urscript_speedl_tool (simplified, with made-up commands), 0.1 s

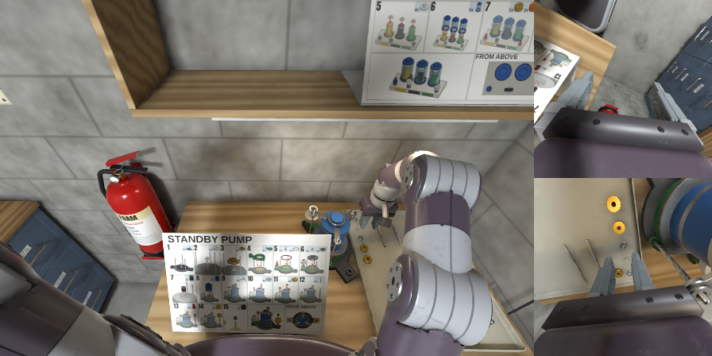R 343 663 466, 0 100 1, -100 0 4, 30. L -383 591 118, 1 100 0, -96 1 -28, 94. Base. Camera 769, 0 69 72, 100 0 0

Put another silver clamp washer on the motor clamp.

right: speedl(in_tool([0.000, 0.007, 0.109, 0.00, 0.00, 0.00]), a=5)
right: rq_move(174)
left: speedl(in_tool([0.000, 0.000, 0.000, 0.00, 0.00, 0.00]), a=5)
left: rq_move(0)
set_base([0.000, 0.000, 0.00])
